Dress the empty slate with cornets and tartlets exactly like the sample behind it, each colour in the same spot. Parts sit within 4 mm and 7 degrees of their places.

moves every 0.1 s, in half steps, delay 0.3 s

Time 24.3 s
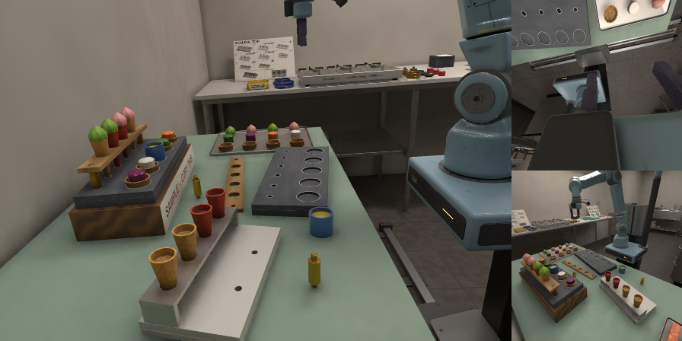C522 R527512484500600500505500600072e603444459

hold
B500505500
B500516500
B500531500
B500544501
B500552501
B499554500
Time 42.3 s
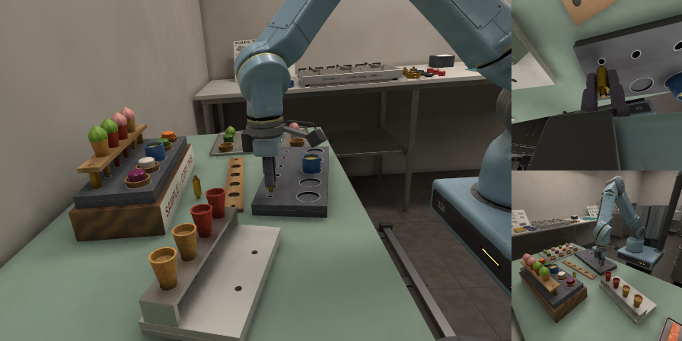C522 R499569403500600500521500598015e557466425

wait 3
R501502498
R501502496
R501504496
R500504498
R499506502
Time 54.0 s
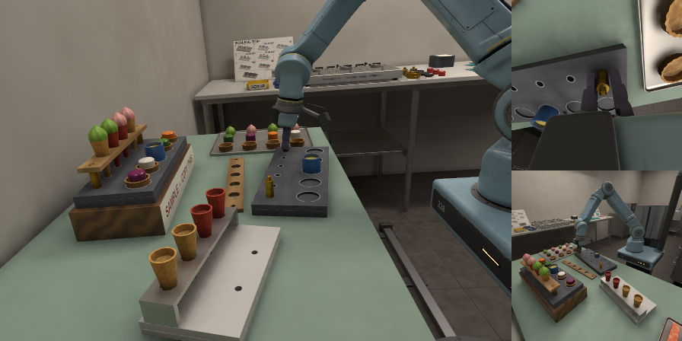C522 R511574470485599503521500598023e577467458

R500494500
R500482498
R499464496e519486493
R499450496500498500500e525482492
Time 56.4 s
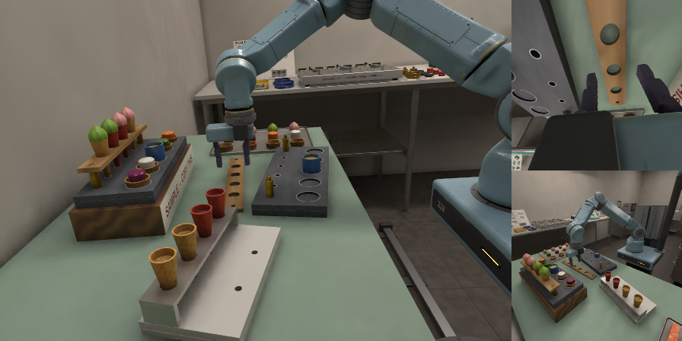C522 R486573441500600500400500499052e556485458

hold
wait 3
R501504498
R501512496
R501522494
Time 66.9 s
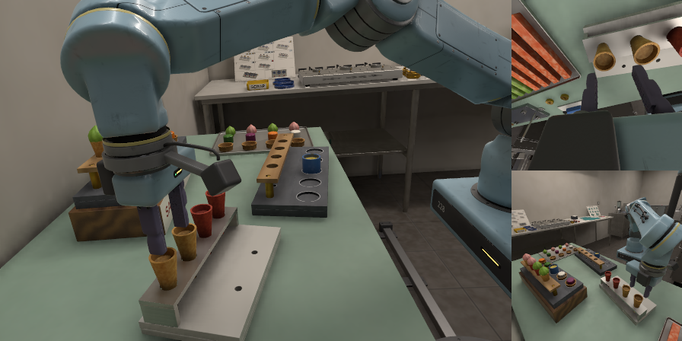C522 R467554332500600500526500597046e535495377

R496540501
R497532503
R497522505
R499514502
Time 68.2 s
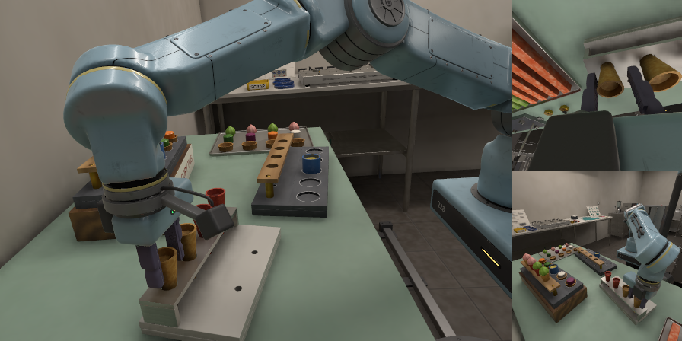C522 R464565332500600500527500596038e532501376

hold
R500486500
R500468500
R500440500
R502420501
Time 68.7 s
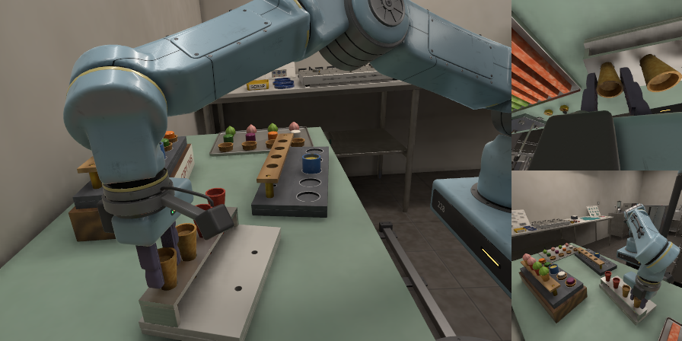C522 R464565332500600500527500596031e532501376

R508412515500498500500e513468509
R516416531
R526430556
R536446572
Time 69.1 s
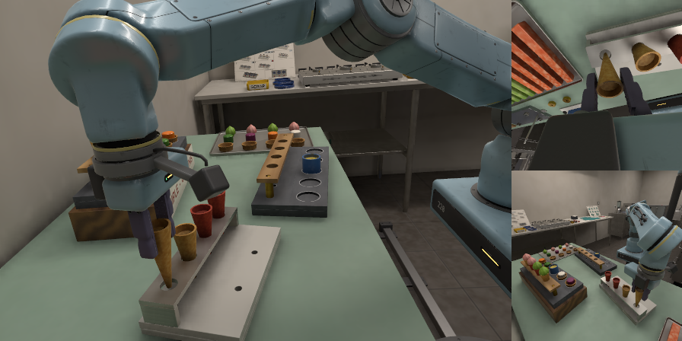C522 R464552332500600500527500596031e534498375

R541468585500498498500
R542484591
R545494594500498500500
R547502594500498500500
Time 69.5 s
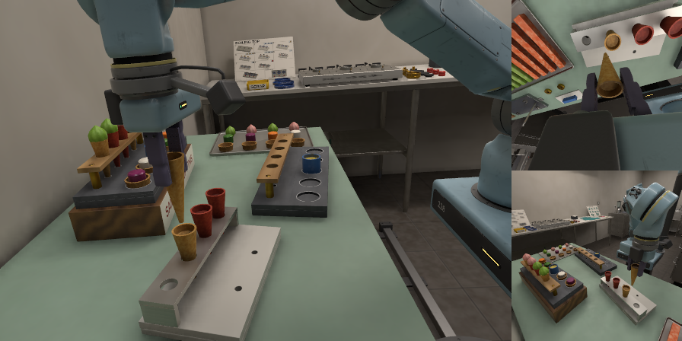C522 R470537343499600500526500597031e540483386

R547508592e546454571
R544512590500498500500
R543516594
R545518592502498500500
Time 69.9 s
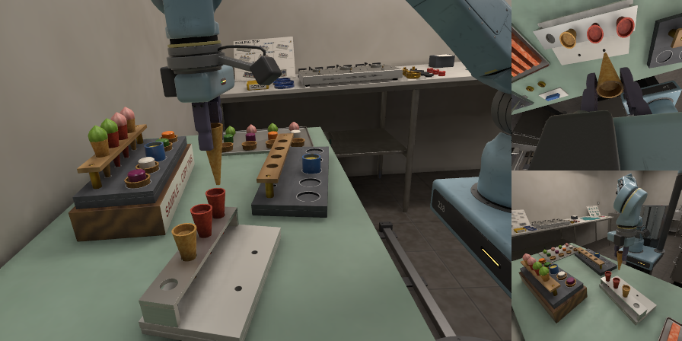C522 R480535364500600500524500597031e550469402

R544522590501496498500
R542524591
R542526591
R541526585500500500500
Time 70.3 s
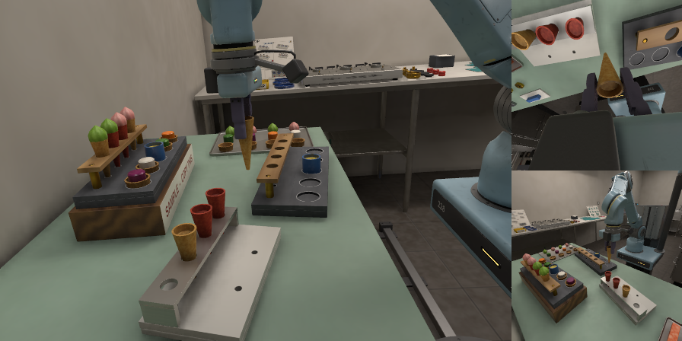C522 R491540386500600500523500597031e563459417

R536524574e529490536
R529522561
R518514541
R512508524
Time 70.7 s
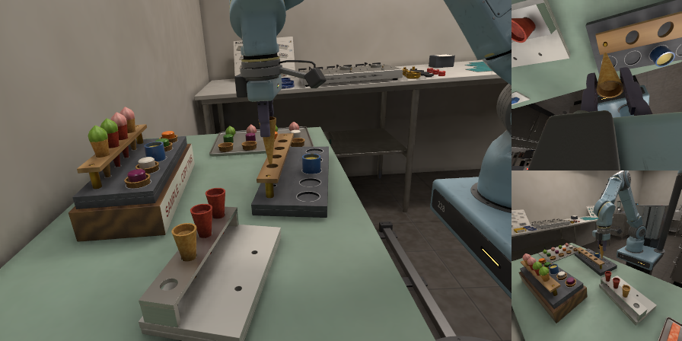C522 R500545403500600500522500598031e569456423

R507504511
hold
hold
hold
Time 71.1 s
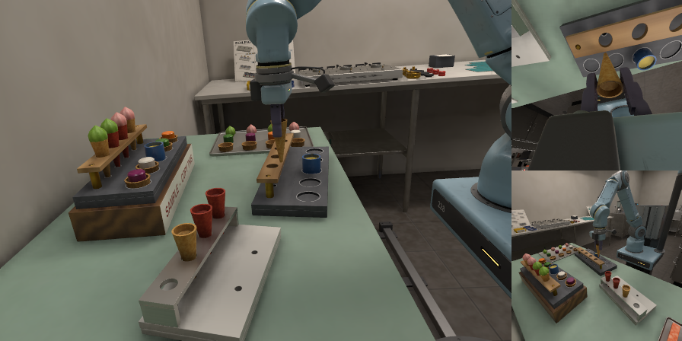C522 R505548413500600500522500598031e573455428

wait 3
R488502503500498500500
R477504506
R475512506498498500500
R481522505
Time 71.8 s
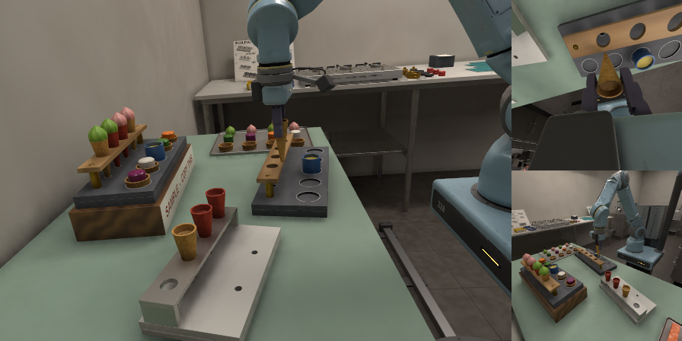C522 R504548413500600500521500598031e572456428

R488536503
R496546501
R500544500
R502538500
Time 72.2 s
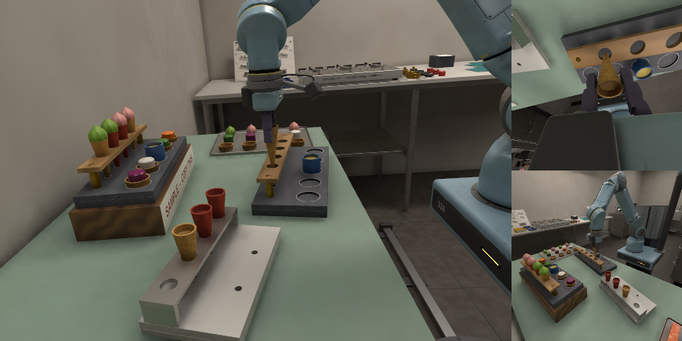C522 R500552415500600499520501598031e569458429

R500528500
R500522500
R500514500
R500508500
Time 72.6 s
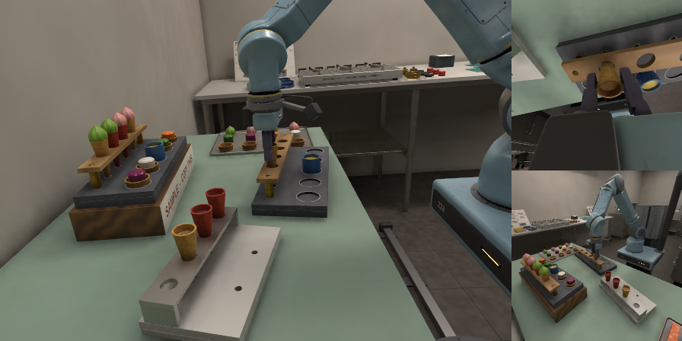C522 R500562415500600499520501598031e563462431

hold
hold
R500502500500500500509
hold
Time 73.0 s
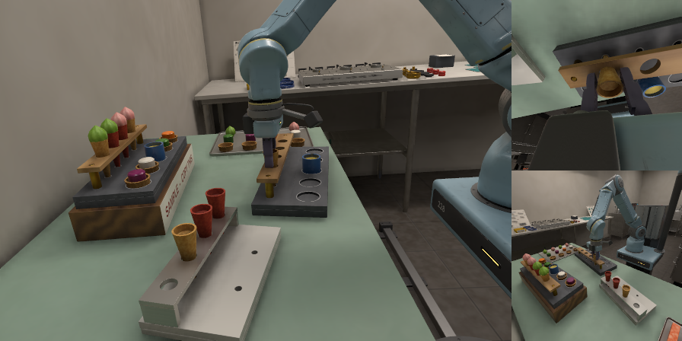C522 R500564415500600499520501598031e562463431

hold
hold
R500496500
R500486498
R499474496
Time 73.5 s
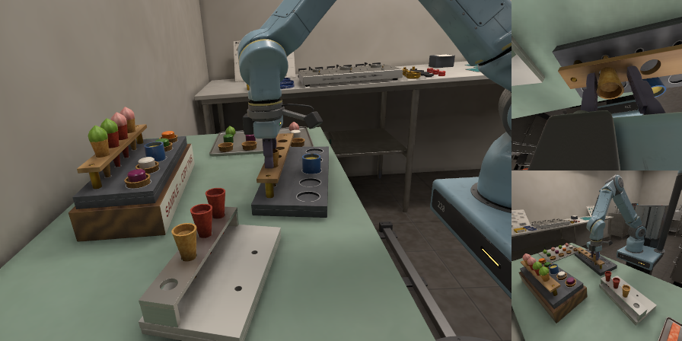C522 R500564415500600499520501598040e562463431

R499462496
R499456494
R488464474
R476478450500502500500e486506483
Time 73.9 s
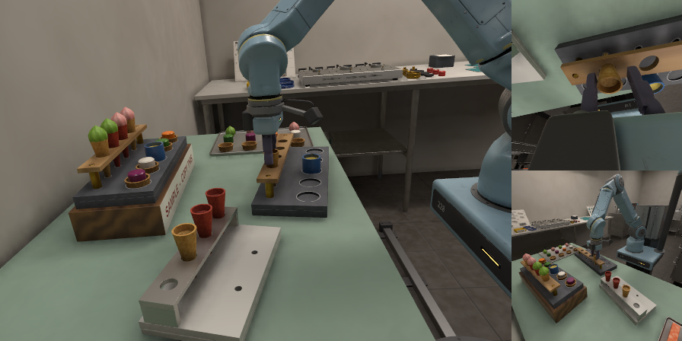C522 R499560414500600499520501598040e564461430

R466490428
R461492415500502500500
R459494405500504500500
R457498406
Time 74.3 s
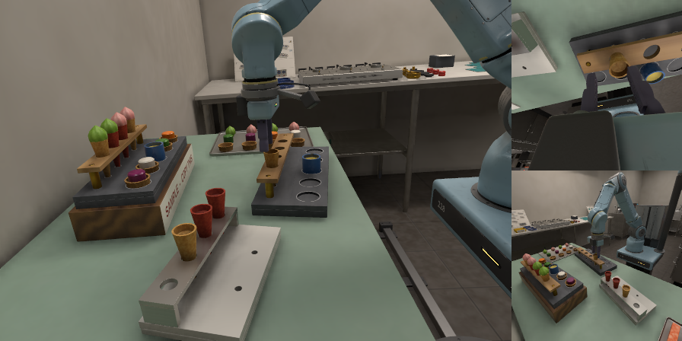C522 R496553407500600499521501598040e562462425

R457502407500502500500
R456504404500504500500
R458504409
R458506409500502500500e454544447
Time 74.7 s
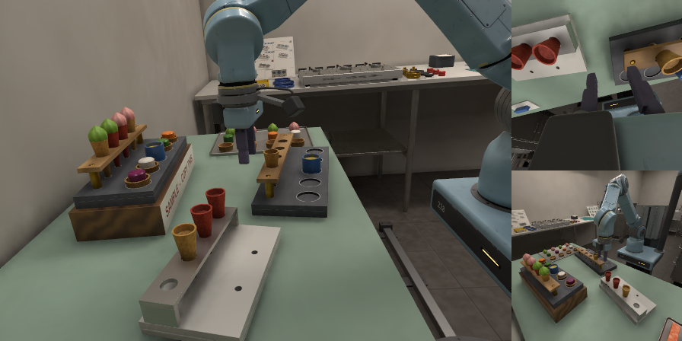C522 R486552386500600499523501597040e552467414

R463508425500502500500
R470508437500502500500
R481508457500502502500
R488506476
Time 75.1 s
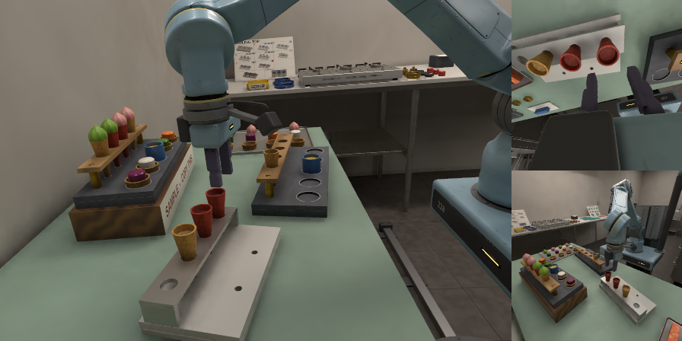C522 R477553367501600500525500597040e543476403

R494502491
R499502496
hold
hold
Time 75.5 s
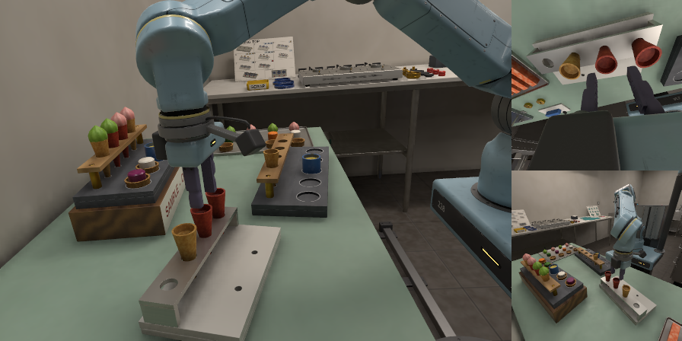C522 R473555359500600500526500596040e540480398

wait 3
R498506500
R497512503
R497524503
R497534503
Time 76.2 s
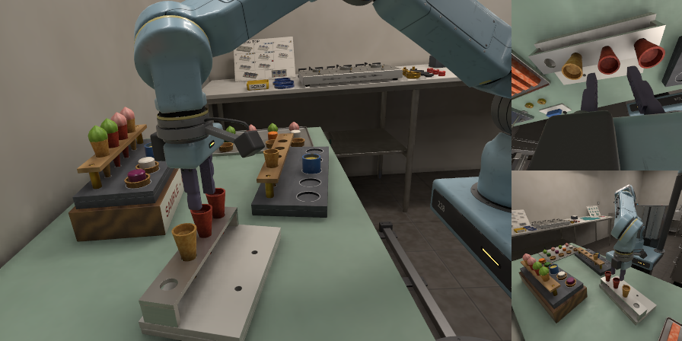C522 R473555358500600500526500596040e540480398

R497534503
R499528502
R500520502
R500512502
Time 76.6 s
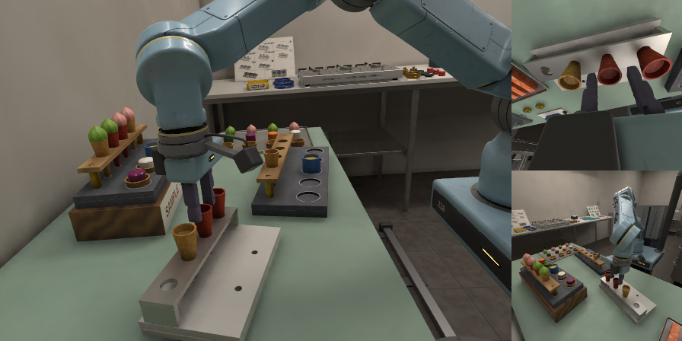C522 R472562359500600500526500596040e538483398

hold
hold
hold
R500500500500500500490
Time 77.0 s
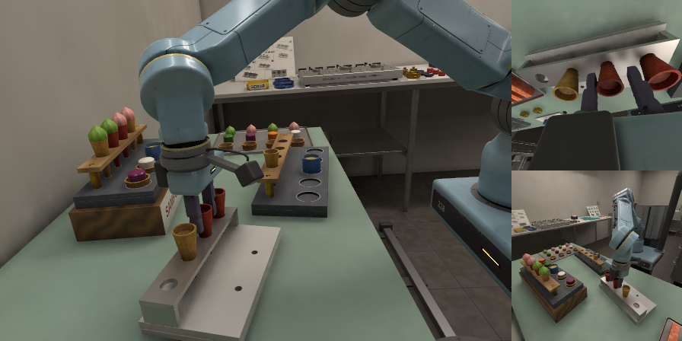C522 R472565359500600500526500596040e537484398

hold
hold
hold
hold
hold
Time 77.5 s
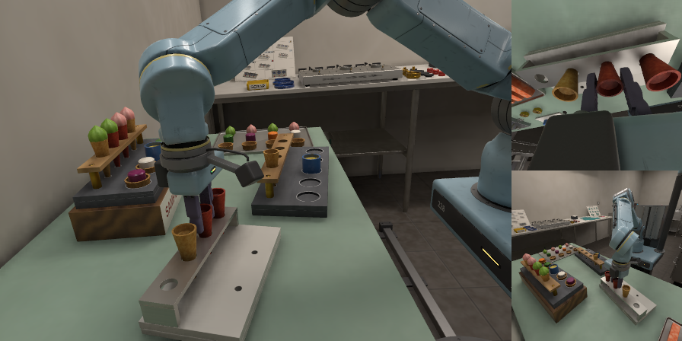C522 R472565359500600500526500596031e537484398

R500486500
R500466500
R500440500
R501418504
R509408519e528464514
R519410537500498500500e533458527
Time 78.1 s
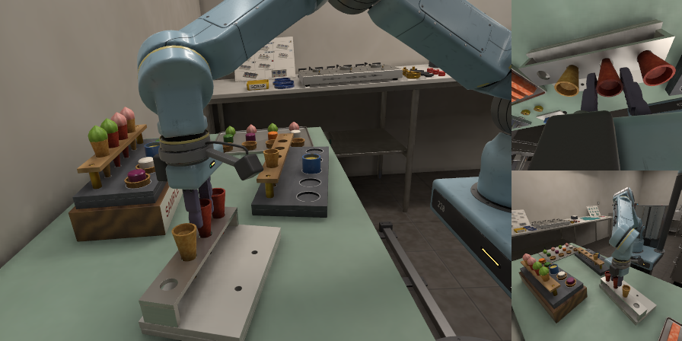C522 R472561359500600500526500596031e538482398

R528422557
R538436571500498498500
R542458580500498498500
R544470588500498500500
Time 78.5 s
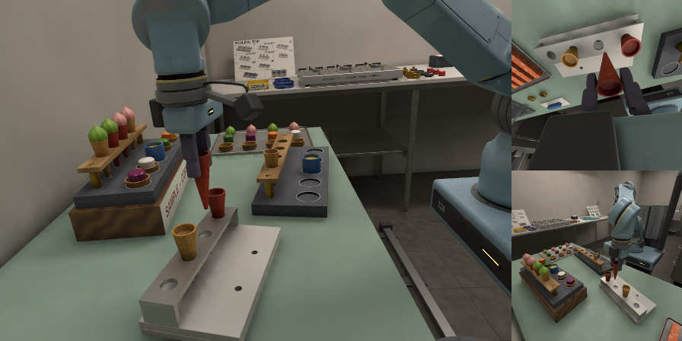C522 R474542363500600500526500597031e545475401

R547482592500498500500
R548492595500496500500
R547504592
R547512592502498500500
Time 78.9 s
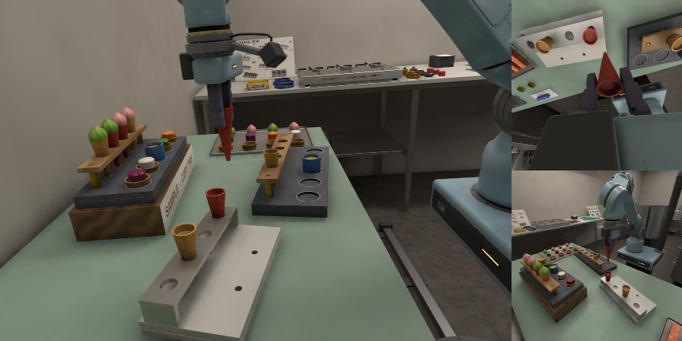C522 R483532380500600500525500597031e557463411

R546518590e542480539
R544526588500498498500
R543536586
R540544579500498500500
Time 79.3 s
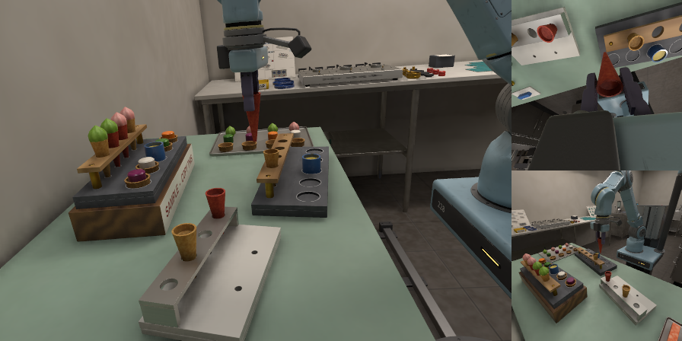C522 R495533404500600500522500597031e572455422

R532546562
R524546548
R515534529
R508522515
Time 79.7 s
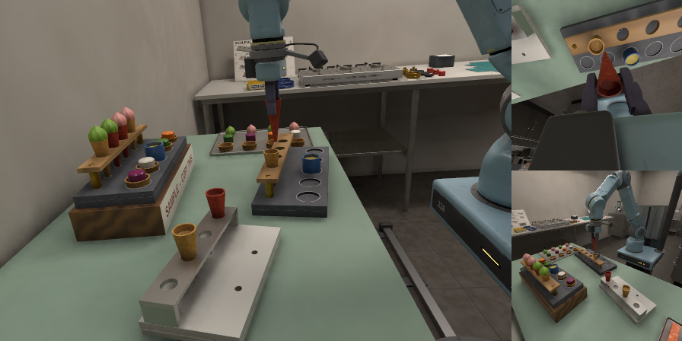C522 R504540420500600499521501598031e577453427

R503512505
hold
hold
hold
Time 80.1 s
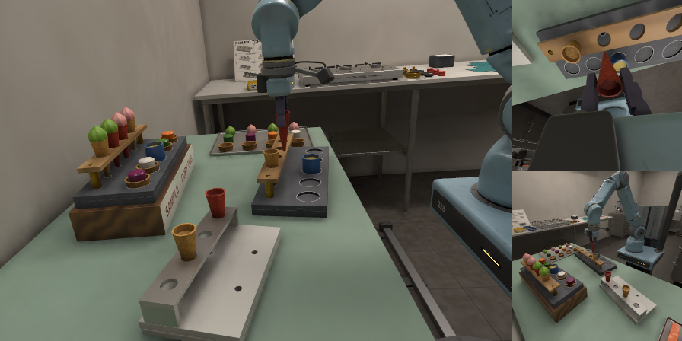C522 R508548427500600499521501598031e577454431

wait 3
R490502502
R481504505
R476512504
R480522503
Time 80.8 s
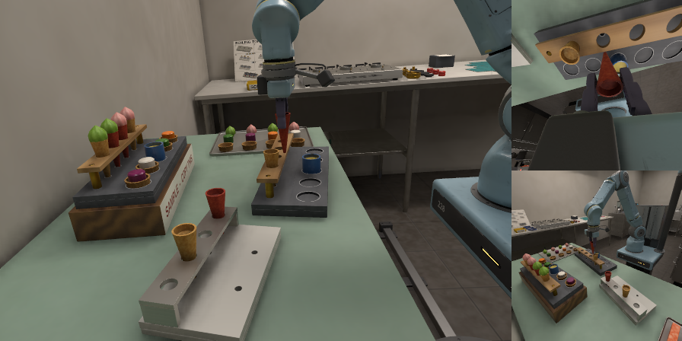C522 R507548427500600500521500598031e577454431

R488536503
R498546500
R500546500
R500538500
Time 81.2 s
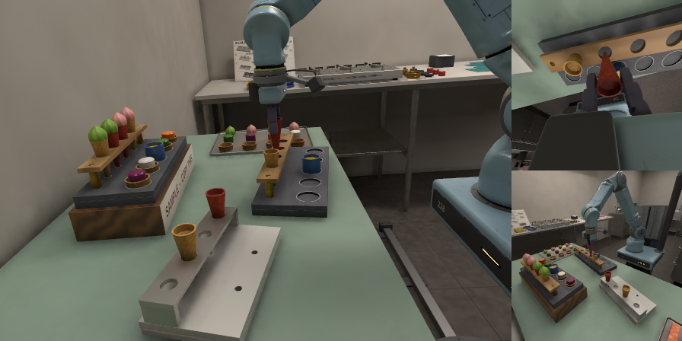C522 R503552428500600500521500598031e572457432

R500530500
R500522500
R500514500
R500508500
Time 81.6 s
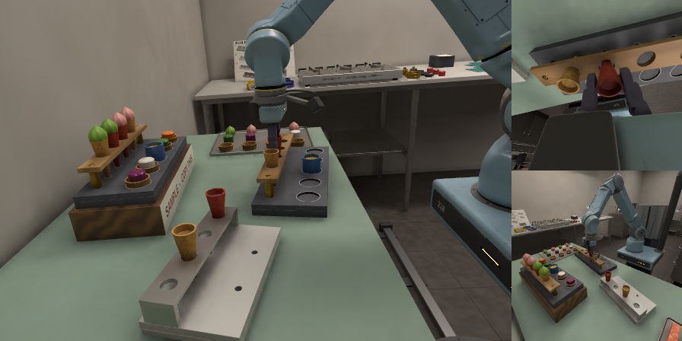C522 R503562428500600500521500598031e567461434

hold
hold
hold
R500500500500500500509
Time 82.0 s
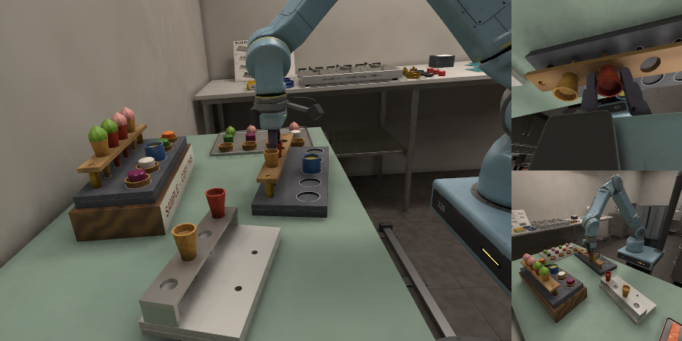C522 R503564428500600500521500598031e566461434

hold
hold
hold
R500494498
R499482496
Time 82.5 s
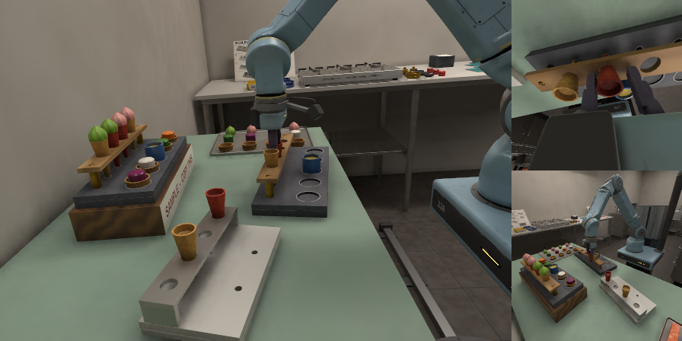C522 R503564428500600500521500598040e566461434

R499468496
R500458498
R492462485e513490493
R482474461e497498486
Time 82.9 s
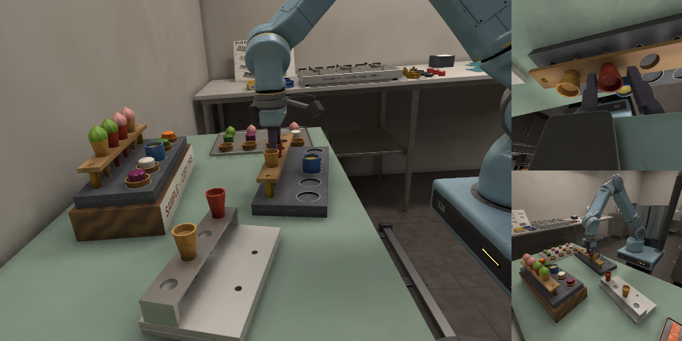C522 R503560427500600500521500598040e568460433

R472484437e480506476
R464488418500502500500
R458494411500504500500
R457498407
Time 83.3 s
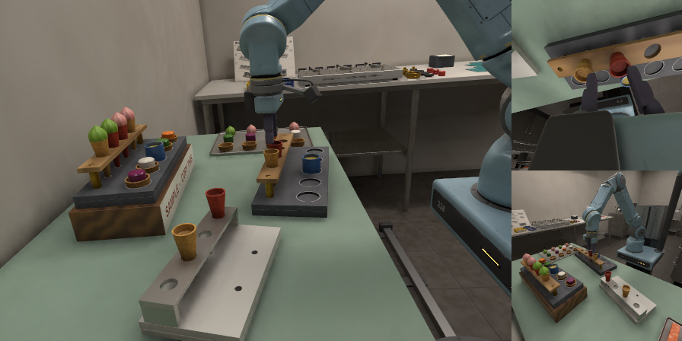C522 R500554422500600500521500598040e569459431

R457500407500504500500
R459502407500504500500
R457504407500504500500
R457506407
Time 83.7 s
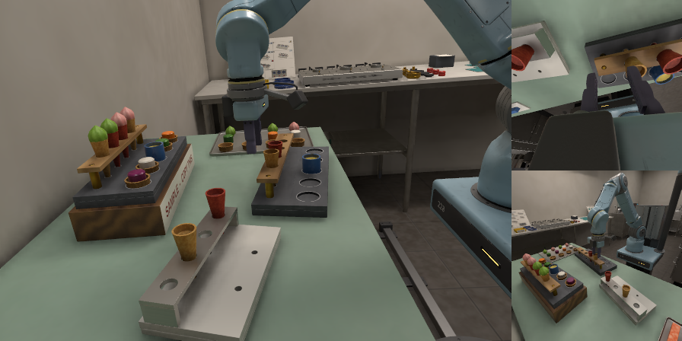C522 R490552400500600500524500597040e558463420

R464506418500502500500e460534460
R469508431
R476508450
R484506467
